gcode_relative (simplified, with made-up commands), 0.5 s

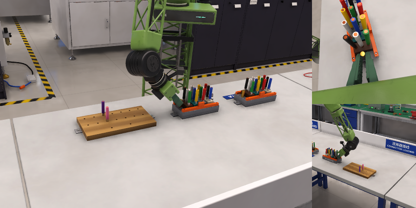R 861 -30 44, -28 61 -75, 91 42 0, 10. Base. Camera 1901 -195 583, -89 6 -46, 4 100 6

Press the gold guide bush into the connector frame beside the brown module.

G91 G1 X0.3 Y-0.1 Z-10.9 A0.0 B0.0 C0.0 S0.0
